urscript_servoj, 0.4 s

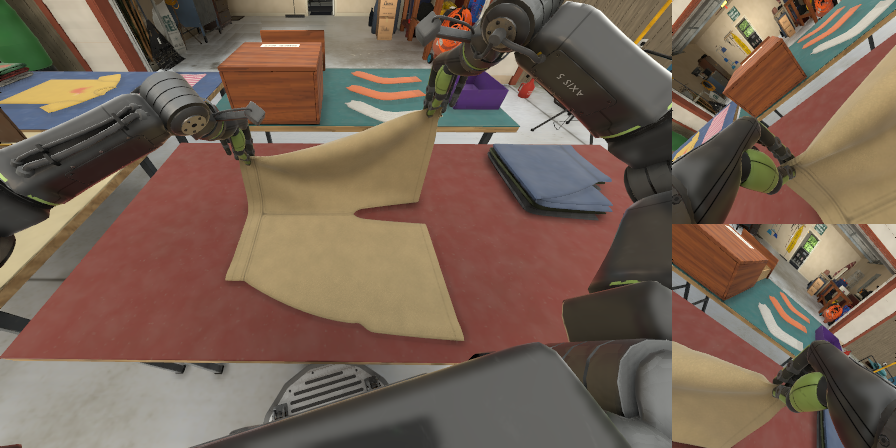R joints 100 63 -71 102 -117 86 -130, 543 -347 1025, 17 -4 -98, 95 -24 18, 0, tips 17 40 125, 22 53 127, 4 48 125, -12 47 122, -27 49 109. L joints 92 31 -80 92 57 -69 51, 609 72 928, 17 -4 -99, -96 24 -17, 2, tips 15 -35 124, 22 -52 126, 9 -53 126, -12 -47 122, -28 -49 109. Torso joints 276. Base. Head -14 50. Camera 97 -20 1240, 62 -15 -77, -24 -97 0
servoj([1.7474, 1.0925, -1.2457, 1.7848, -2.0377, 1.5051, -2.2767]) # right
rq_move(255) # right
set_thumb([0.017, 0.040, 0.125]) # right
set_index([0.022, 0.053, 0.127]) # right
set_middle([0.004, 0.048, 0.125]) # right
set_ring([-0.012, 0.047, 0.122]) # right
set_little([-0.027, 0.049, 0.109]) # right
servoj([1.6098, 0.5356, -1.4029, 1.5996, 0.9964, -1.2003, 0.8890]) # left
rq_move(250) # left
set_thumb([0.015, -0.035, 0.124]) # left
set_index([0.022, -0.052, 0.126]) # left
set_middle([0.009, -0.053, 0.126]) # left
set_ring([-0.012, -0.047, 0.122]) # left
set_little([-0.028, -0.049, 0.109]) # left
set_torso([0.276])
set_base([0.000, 0.000, 0.0000])
set_head([-0.2440, 0.8726])

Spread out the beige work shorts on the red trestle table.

servoj([1.7986, 1.2011, -1.1887, 2.0471, -1.9906, 1.6168, -2.1575]) # right
set_thumb([0.022, 0.084, 0.097]) # right
set_index([0.018, 0.024, 0.111]) # right
set_middle([0.005, 0.036, 0.119]) # right
set_little([-0.028, 0.048, 0.109]) # right
servoj([1.6153, 0.6392, -1.3940, 1.8160, 0.9430, -1.2434, 1.0002]) # left
rq_move(255) # left
set_thumb([0.021, -0.080, 0.098]) # left
set_index([0.018, -0.024, 0.112]) # left
set_middle([0.005, -0.040, 0.119]) # left
set_little([-0.027, -0.050, 0.109]) # left
set_torso([0.281])
set_base([0.000, 0.000, 0.0002])
